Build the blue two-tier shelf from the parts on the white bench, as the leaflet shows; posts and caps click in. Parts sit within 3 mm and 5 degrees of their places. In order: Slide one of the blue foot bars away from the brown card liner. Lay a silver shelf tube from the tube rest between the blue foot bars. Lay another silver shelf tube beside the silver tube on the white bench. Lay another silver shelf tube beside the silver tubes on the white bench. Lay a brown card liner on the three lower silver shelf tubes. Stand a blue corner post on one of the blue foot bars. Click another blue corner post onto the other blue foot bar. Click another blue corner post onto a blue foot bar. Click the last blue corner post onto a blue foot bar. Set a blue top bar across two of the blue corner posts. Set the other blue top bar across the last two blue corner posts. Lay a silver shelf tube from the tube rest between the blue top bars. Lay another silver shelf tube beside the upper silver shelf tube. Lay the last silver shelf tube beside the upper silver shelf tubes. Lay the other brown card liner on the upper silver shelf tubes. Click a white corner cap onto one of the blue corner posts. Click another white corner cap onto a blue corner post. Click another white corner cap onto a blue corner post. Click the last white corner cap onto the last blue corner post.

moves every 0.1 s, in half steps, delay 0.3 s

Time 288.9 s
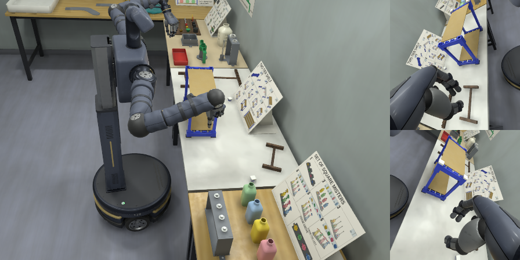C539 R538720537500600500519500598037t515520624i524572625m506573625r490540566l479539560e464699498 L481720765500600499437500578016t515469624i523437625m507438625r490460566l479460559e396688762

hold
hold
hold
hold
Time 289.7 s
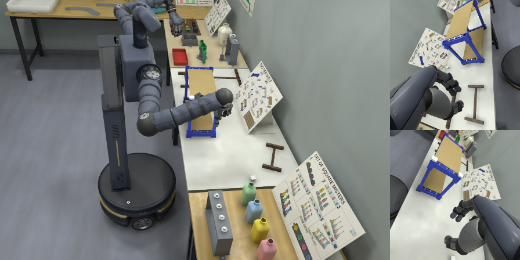C539 R543720539500600500519500598037t515520624i524572625m506573625r490540566l479539560e470699500 L487720766500600500437500577016t515469624i523437625m507438625r490460566l479460559e401688764

L518508489
L535518475m500499500
L557528462497502500500
L574534453t500502501i500498500m500497500
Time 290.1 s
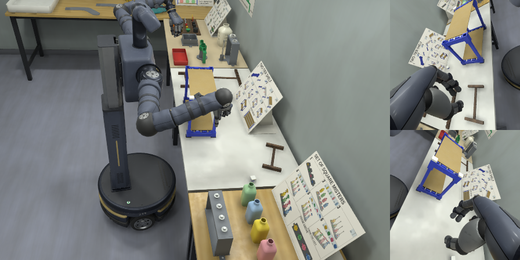C539 R543720539501600500519500598037t515520624i524572625m506573625r490540566l479539560e470699500 L486720766500600500437500578016t515469624i523437625m507438625r490460566l479460559e402688764

L582538449497502500500
L582540447t500504500i500497500m500497500
L582540447497502497500
L582538447497502497500t500503500i500497500m500498500
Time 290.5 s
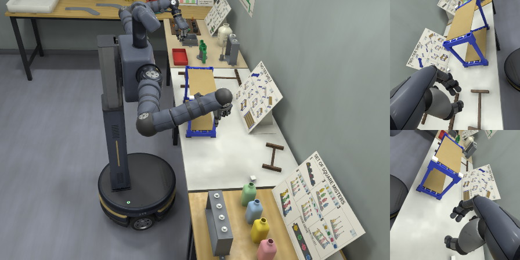C539 R543720539501600500519500598037t515520624i524572625m506573625r490540566l479539560e470699500 L496724760500600498438501578016t515469624i523437625m507437625r490460566l479460559e410693768

L582538447t500502500m500498500
L583540448498500499500t500503500i500497500m500497500
L583540448498502499500
L583540448498502499500t500503500i500497500m500497500
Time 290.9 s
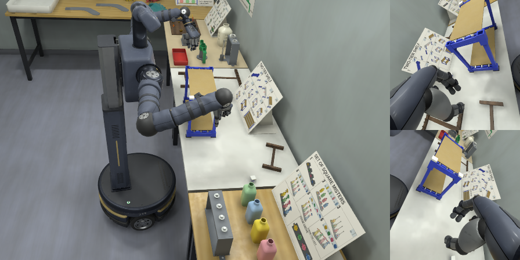C539 R543720539501600500519500598037t515520624i524572625m506573625r490540566l479539560e470699500 L516734747500600496439503579024t515473624i523434625m507434625r490460566l479460559e429707773

L582542447
L580542448t500503500i500497500m500497500e581532475
L582544449501502498500e579526471
L580544451t500503500i500498500m500498500
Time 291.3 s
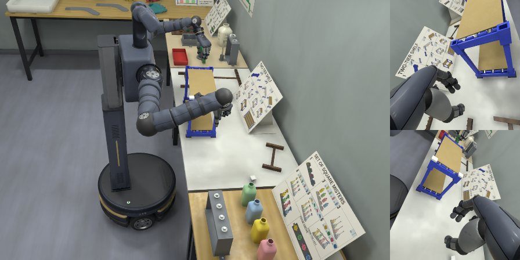C539 R543720539501600500519500598037t515520624i524572625m506573625r490540566l479539560e470699500 L533742737500600495440504580029t515475624i524431625m507431625r490460566l479460559e449720771

L580548451501500498500
L579550452
L578554454504500498500
L577556455
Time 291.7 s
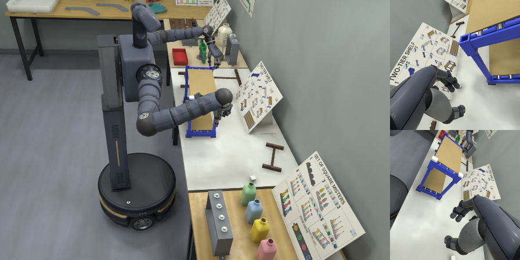C539 R543720539501600500519500598037t515520624i524572625m506573625r490540566l479539560e470699500 L553753724499600495440504580036t514479624i524428626m507428626r490460566l479460559e468727765

L572562457504500498500
L567570460
L556576469504500498500
L544578477
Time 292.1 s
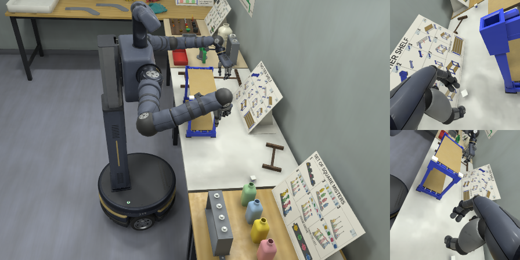C539 R543720539501600500519500598037t515520624i524572625m506573625r490540566l479539560e470699500 L569763715499600496441502580038t514480624i524427626m507427626r490460566l479460559e484732754

L525564487503498497500
L510546495
L503524503501500498500
L500508503
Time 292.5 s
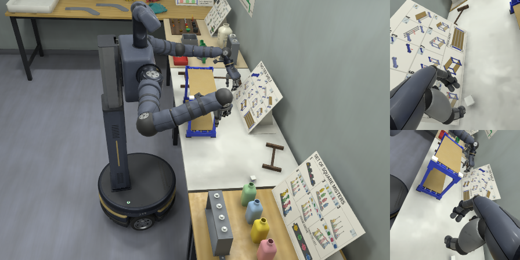C539 R543720539501600500519500598037t515520624i524572625m506573625r490540566l479539560e470699500 L584781706499600499441500580038t514480624i524427626m507427626r490460566l479460559e495737741

hold
hold
hold
hold
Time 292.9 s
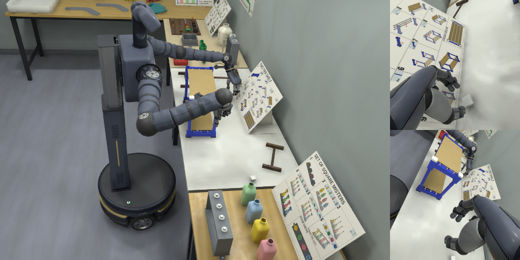C539 R543720539501600500519500598037t515520624i524572625m506573625r490540566l479539560e470699500 L585787705500600500440500580038t514480624i524427626m507427626r490460566l479460559e496739739

hold
L500500503
hold
L499498502
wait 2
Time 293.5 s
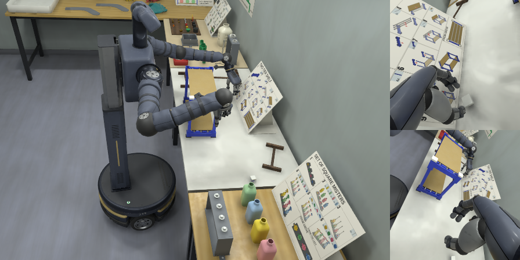C539 R543720539501600500519500598037t515520624i524572625m506573625r490540566l479539560e470699500 L585787705500600500440500580038t514480624i524427626m507427626r490460566l479460559e495739739

L498516499500502500500
L497530497502504501500
L498540499
L500542500
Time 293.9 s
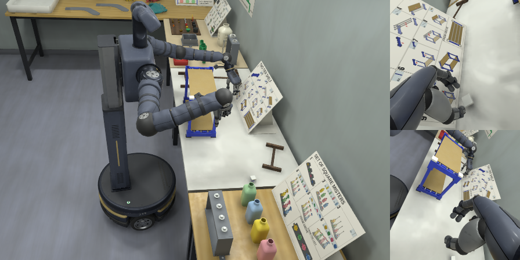C539 R543720539501600500519500598037t515520624i524572625m506573625r490540566l479539560e470699500 L585787705500600500440500580038t514480624i524427626m507427626r490460566l479460559e495739739

L500534500e500508494
L500524500e500504497
L500512500e500502497
hold
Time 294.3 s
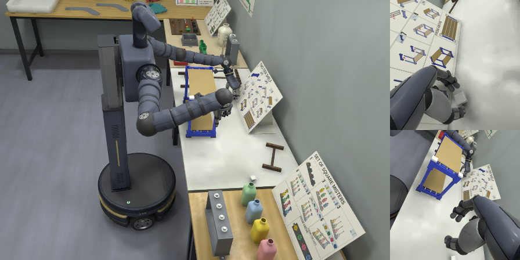C539 R543720539501600500519500598037t515520624i524572625m506573625r490540566l479539560e470699500 L584796705499600500442499581038t514480624i524427626m507427626r490460566l479460559e496742737

L500500500
Lt501495500i500505500m500505500
Lt501494500m500506500
Li500505500m500506500
Lt500495500i500506500m500506500
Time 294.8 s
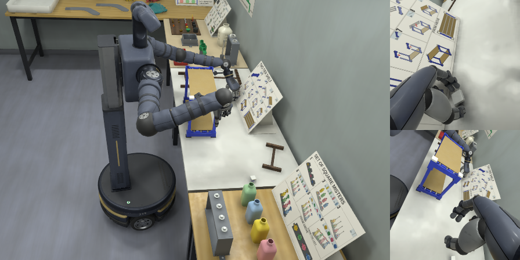C539 R543720539501600500519500598037t515520624i524572625m506573625r490540566l479539560e470699500 L585798705500600500442499581038t514480624i524427626m507427626r490460566l479460559e496742736

Lt500496500i500505500m500506500
Lt500499500i500506500m500506500
Lt500494498i500503499m499503498
Lt501483495i499507497m499507496r500500497l500500498
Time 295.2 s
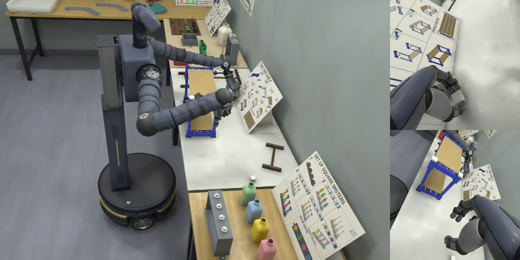C539 R543720539501600500519500598037t515520624i524572625m506573625r490540566l479539560e470699500 L585798705500600500442499581025t515474624i524433626m507434626r490460566l479460559e496742736

Lt503472491i498510496m499510495
Lt503472490i498512496m499512495r500500497l500500497
L500498500i498513496m499513495r500500497
L500486500r500500497l501499498
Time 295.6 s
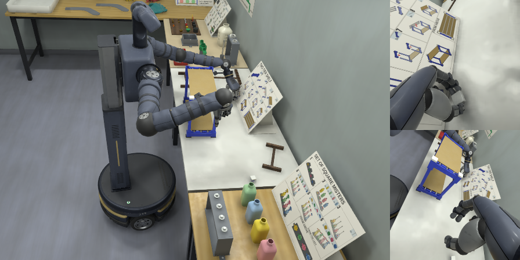C539 R543720539501600500519500598037t515520624i524572625m506573625r490540566l479539560e470699500 L585798705500600500442499581022t515473624i524436625m506437625r490460566l479460559e496742736

L500470500m500513494r500500497l501499498
L500456500r500500497l500499498
L499450502
L499458502r500499497l500500498
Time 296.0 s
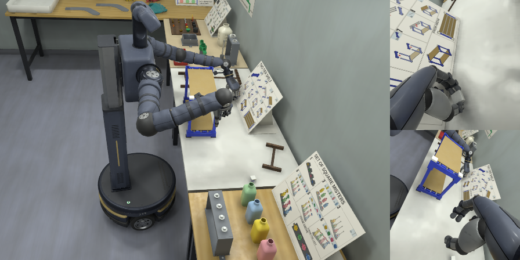C539 R543720539501600500519500598037t515520624i524572625m506573625r490540566l479539560e470699500 L585797705499600500442499581020t515471624i523436625m506436625r490460561l479460555e496742736

L500472500
L500484500l500499498
hold
Lr499499499
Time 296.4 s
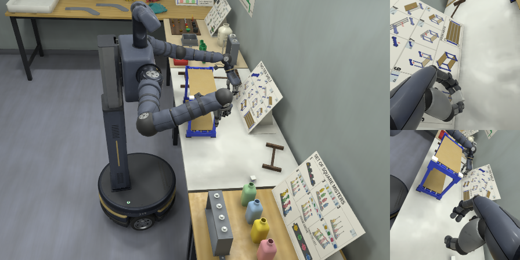C539 R543720539501600500519500598037t515520624i524572625m506573625r490540566l479539560e470699500 L584788705500600500442499581020t515471624i523436625m506436625r490460558l479459553e496739739

hold
L500496500
L503478500497496500500t502474490r500498499
L504456498496492502500
L507428495493486502500
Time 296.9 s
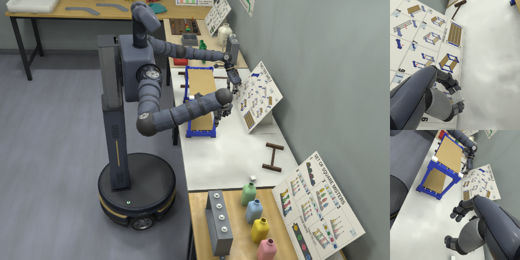C539 R543720539501600500519500598037t515520624i524572625m506573625r490540566l479539560e470699500 L584786705500600500442499581020t515471624i523436625m506436625r490458556l478458551e496738740

L508408488492480503500e505464515
L499400483490474505500
L486400480490470505500
L468406479493468505500
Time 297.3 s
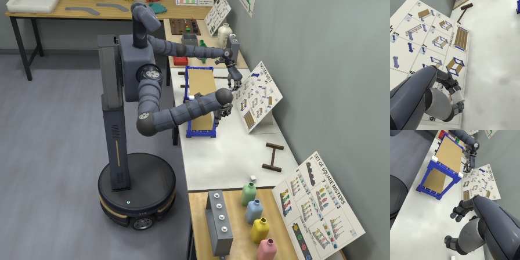C539 R543720539501600500519500598037t515520624i524572625m506573625r490540566l479539560e470699500 L585779705499600498438501579020t515471624i523436625m506436625r490457556l478458551e496735741

L452412482496464505500
L442418484499464504500
L437426484500464503500
L434432487503464500500
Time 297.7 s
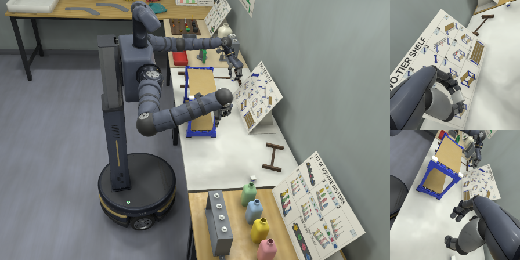C539 R543720539501600500519500598037t515520624i524572625m506573625r490540566l479539560e470699500 L584757701497600491423504564020t515471624i523436625m506436625r490457556l478458551e494728747

L430436489506464500500
L424440489506464500500e482462524
L423448491507466498500
L426466493507470498500
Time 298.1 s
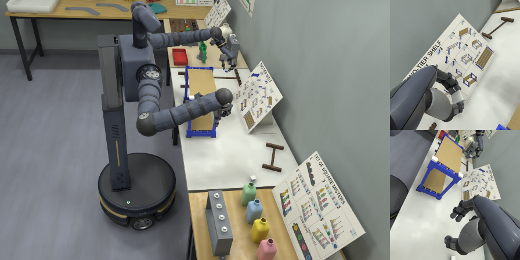C539 R543720539501600500519500598037t515520624i524572625m506573625r490540566l479539560e470699500 L569738697499600491407503537020t515471624i523436625m506436625r490457556l478458551e488722754

L436486494506476500500
L457510497504484501500
L480524498504490501500
L493518499
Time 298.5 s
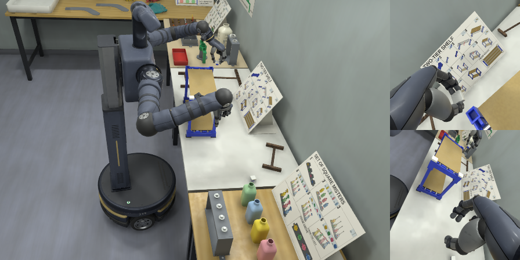C539 R543720539501600500519500598037t515520624i524572625m506573625r490540566l479539560e470699500 L554727695503600495401504515020t515471624i523436625m506436625r490457556l478458551e484715759

hold
L500502500
hold
hold
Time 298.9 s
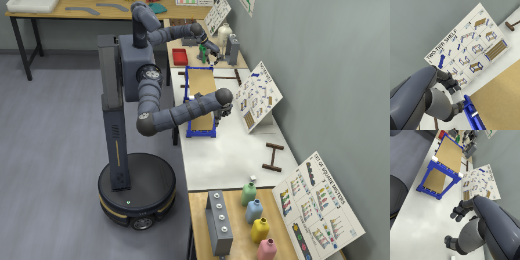C539 R543720539501600500519500598037t515520624i524572625m506573625r490540566l479539560e470699500 L546730694504600499400504504020t515471624i523436625m506436625r490457556l478458551e483716760

hold
Lt501474491i498514495
L501500498
hold
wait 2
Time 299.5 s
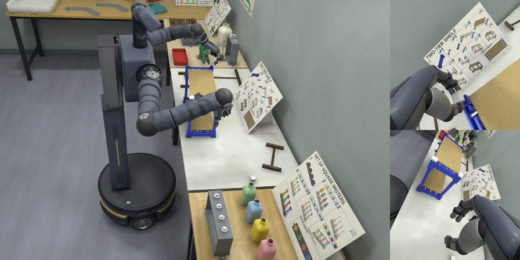C539 R543720539501600500519500598037t515520624i524572625m506573625r490540566l479539560e470699500 L546730694504600499400504504020t515471624i523436625m506436625r490457556l478458551e483716760

L499502502502496501500t503471489i499515495m499514494
L499504504502492504500
L499504504500492506500m499515494
L500506503502494504500t503470488
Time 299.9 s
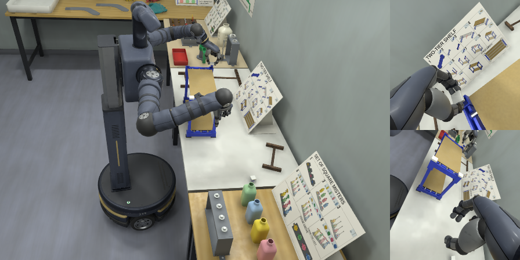C539 R543720539501600500519500598037t515520624i524572625m506573625r490540566l479539560e470699500 L546730694504600499400504504020t514472624i523436625m506436625r490457556l478458551e483716759

L499512502
L499520502
L500524500
L500524500
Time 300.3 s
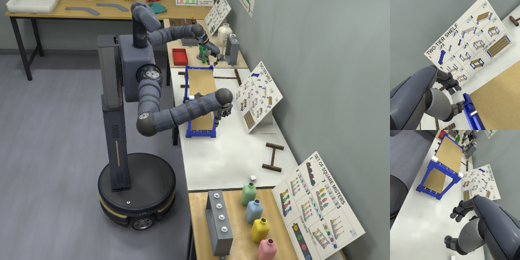C539 R543720539501600500519500598037t515520624i524572625m506573625r490540566l479539560e470699500 L546731695500600501400501499020t514471624i524437625m506436625r490457556l478458551e484716759

L500522500499500502500
L500518500
L499522502
L500524503
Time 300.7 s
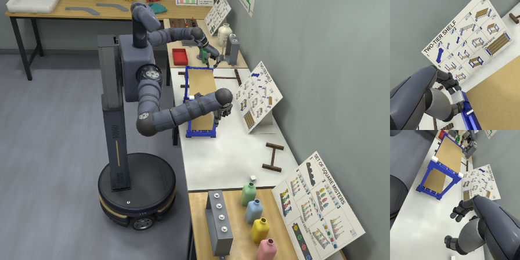C539 R543720539501600500519500598037t515520624i524572625m506573625r490540566l479539560e470699500 L546736695501600501400501499020t514471624i524436625m506436626r490457556l478458551e483718759

L500524500
hold
hold
hold
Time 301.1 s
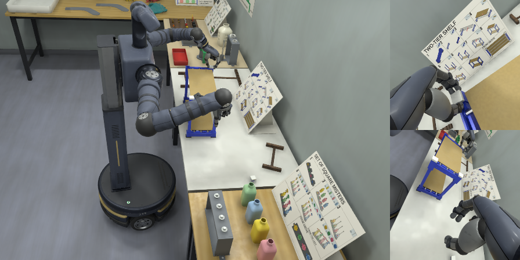C539 R543720538501600500519500598037t515520624i524572625m506573625r490540566l479539560e470699500 L546736695502600500400502498020t514471624i524437625m506436625r490457556l478458551e482719759

hold
Re507516498
Re510526498
Re510522498
Re510520501 Le496510502
Re509518502
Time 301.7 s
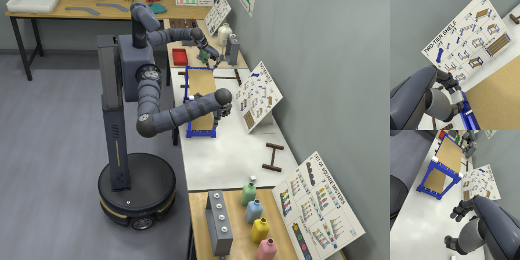C539 R543720538501600500519500598037t515520624i524572625m506573625r490540566l479539560e471701500 L546736695502600500400502498020t514471624i524437625m506436625r490457556l478458551e482719759

Re510518501 Le495502503
hold
Re509516502 Le495506503
Re513522503
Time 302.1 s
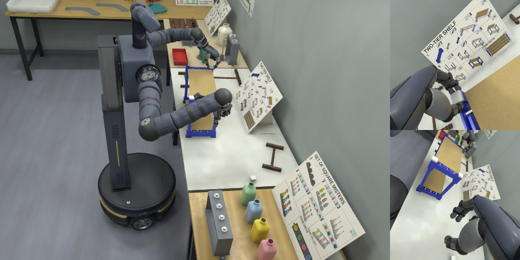C539 R543720538501600500519500598037t515520624i524572625m506573625r490540566l479539560e473705500 L546737695502600500400502498020t514471624i524437625m506436625r490457556l478458551e483719759

hold
Re506516502 L500524503
Re513518503
hold
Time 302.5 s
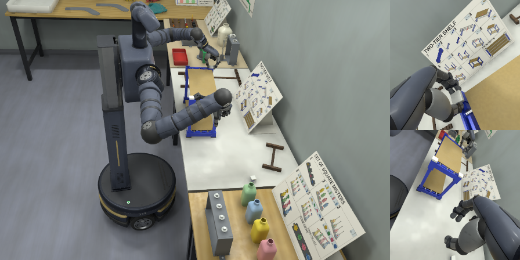C539 R543720538501600500519500598037t515520624i524572625m506573625r490540566l479539560e475709500 L546736695502600500400502498020t514471624i524437625m506436625r490457556l478458551e482718759

hold
L499522502
L499512502
L500504500t503477493i498511497m500511496
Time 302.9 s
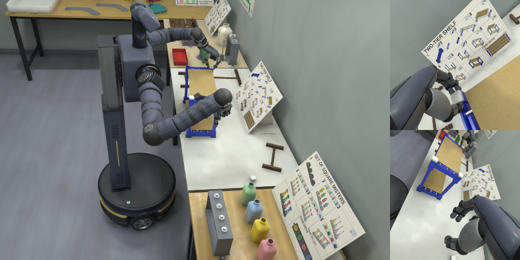C539 R543720538501600500519500598037t515520624i524572625m506573625r490540566l479539560e476712501 L546737695502600500400502498020t514471624i524437625m506436625r490457556l478458551e482718760

L500504500t501492498i499504499m500504498
Lt500501500i500499500m500499500
Lt500502500i500498500m500498500
Lt500503500i500497500m500497500
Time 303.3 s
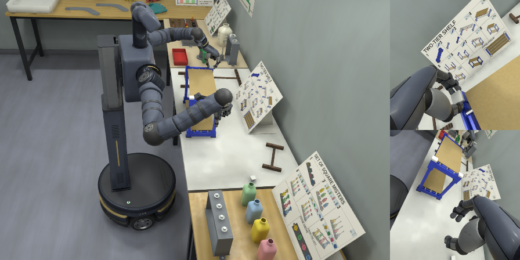C539 R543720539501600500519500598037t515520624i524572625m506573625r490540566l479539560e476712501 L546736695500600500400500498020t514472624i524436625m506436625r490457556l478458551e483718759

Lt500504500i500496500m500496500
Lt501507500i500493500m500493500r500502504l501502502
Lt501507500i500495500l500501503
Li500497500r500502507l500502506
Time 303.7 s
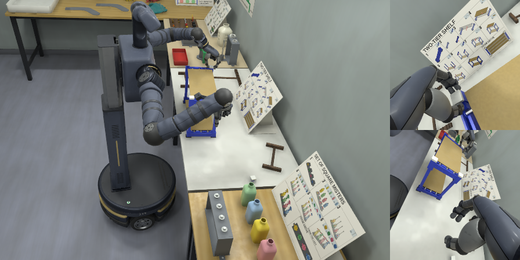C539 R543720539501600500519500598037t515520624i524572625m506573625r490540566l479539560e477712501 L546737695500600500400500498026t514474624i524433625m506433625r490457556l478458551e483718759

Lt500500501r500500504l500500504
R503502500 L500496500r500500502l500500502
R515514498498506499500 L500480500r500500502l500500502
R532528494498512499500 L499458502
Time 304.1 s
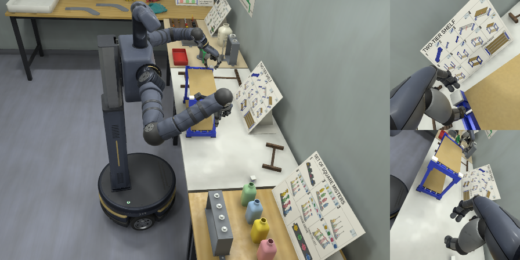C539 R543720539501600500519500598037t515520624i524572625m506573625r490540566l479539560e477712501 L546737695500600500400500499039t515481624i524428625m506427625r490459561l478460556e483718759

R552546490498520499500 L495436509500506500500r500500502
R566558489497528497500 L487424518500512500500r500500502l501500501
R570562487494534495500 L468430539500516500500
R569560489495536493500 L451446558500522500500r500501501
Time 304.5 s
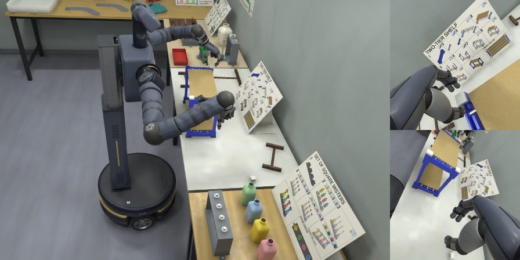C539 R547723538501600499523501597037t515520624i524572625m506573625r490540566l479539560e477711501 L546732695500600500400500499037t515480625i524428625m506427625r490459564l478460558e484716759

R565558490495536493500e509502502 L439466572500526500500l500501501
R562556490495536493500 L435480576500526500500
R562556490495536493500 L434490578500528500500
R560558489495536493500 L434496578500530500500
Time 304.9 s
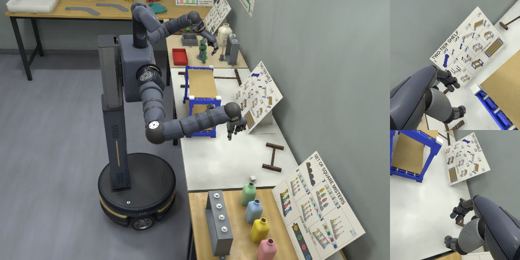C539 R562736535503600496545502589037t515520624i524572625m506573625r490540566l479539560e479710501 L540718703500600500401500511037t515479625i524428625m506427625r490459566l479460559e476710764

R557558489495536493500 L434502578499530502500
R556558491495536493500 L434504578499530502500
R555562492495536493500 L436506579502530501500
R555566492495536493500 L437508578502530501500
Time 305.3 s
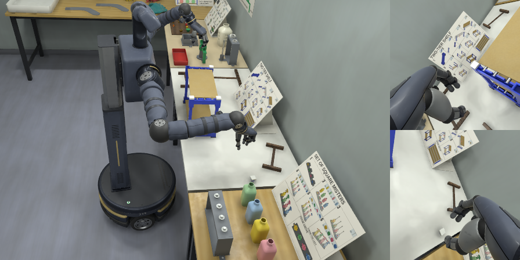C539 R576749533504600492568503573037t515520624i524572625m506573625r490540566l479539560e482708501 L525715720501600500405501532037t515479625i524428625m506427625r490460566l478461560e451709773

R553574491495536493500 L435508576500530500500
R550580491497534495500 L435510576500528500500e408456475
R541586496497532495500 L434510578500528500500
R531584498495528496500 L437512578500526500500
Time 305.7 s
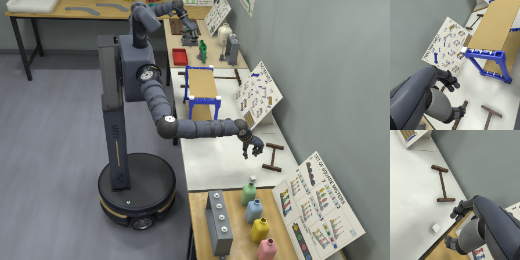C539 R589765530505599486587502549037t515520624i524572625m506573625r490540566l479539560e490705503 L509716739501600500417500555037t515479625i524428625m506427625r490460566l478461560e423702772

R518568500495520496500e534510516 L440512575502524501500e477488487
R508546499498514496500 L443510567502520501500e471488485
R503522500 L455508551500514500500e482490490
R500506500 L471506533502508501500
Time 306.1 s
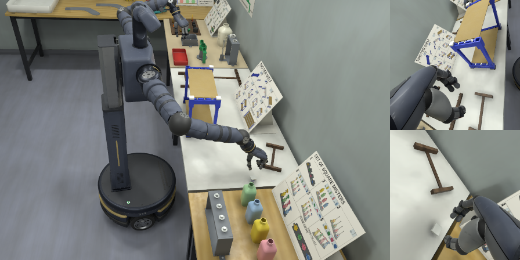C539 R597781529504598483595502531037t515520624i524572625m506573625r490540566l479539560e501703508 L496718754501600500428501569037t515479625i524428625m506427625r490460566l478461560e406694766

L485504517502504501500
R500500500
hold
hold
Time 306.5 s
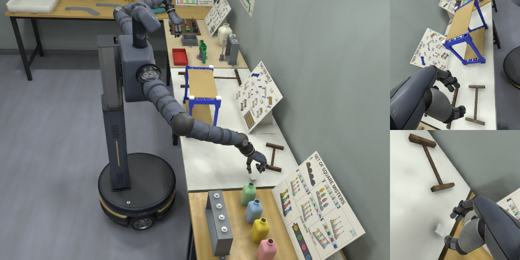C539 R598787529505598482597500525037t515520624i524572625m506573625r490540566l479539560e504704509 L486720765501600500436501577037t515479625i524428625m506427625r490460566l478461560e401692764

R498514499500498500500
R497530497
R497540497500498500500
R500542500
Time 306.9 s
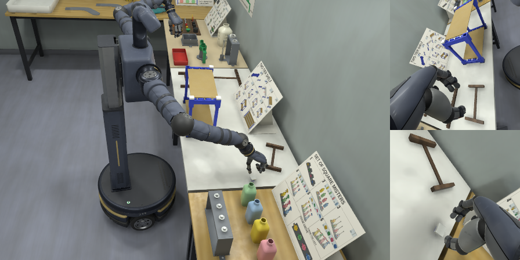C539 R598787529505598482597500525037t515520624i524572625m506573625r490540566l479539560e504705509 L486720766501600500436501577037t515479625i524428625m506427625r490460566l478461560e401692764

R500534500
R500524500
R498512499
R498504499
